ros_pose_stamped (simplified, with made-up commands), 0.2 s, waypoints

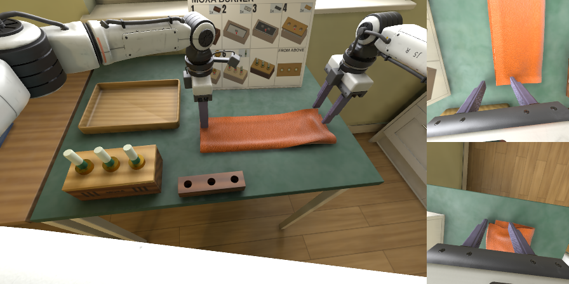R 616 -305 827, 0 0 -100, -97 -22 0, 60. L 560 85 828, 0 0 -100, -97 -22 0, 72. Base. Head 6 55. Camera 142 8 1280, 57 6 -82, 11 -99 0
right_pose: {position: {x: 0.6159, y: -0.3050, z: 0.8268}, orientation: {x: 0.782, y: -0.624, z: 0.000, w: 0.000}}
right_gripper: {position: 0.0604}
left_pose: {position: {x: 0.5599, y: 0.0852, z: 0.8284}, orientation: {x: 0.782, y: -0.623, z: 0.000, w: 0.000}}
left_gripper: {position: 0.0717}
base: {forward: 0.0000, left: 0.0000, turn_left: 0.000}
head: {pan: 0.106, tilt: 0.960}

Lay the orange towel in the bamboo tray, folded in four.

right_pose: {position: {x: 0.6157, y: -0.3075, z: 0.8518}, orientation: {x: 0.782, y: -0.623, z: 0.000, w: 0.001}}
left_pose: {position: {x: 0.5593, y: 0.0816, z: 0.8499}, orientation: {x: 0.786, y: -0.618, z: 0.000, w: 0.000}}
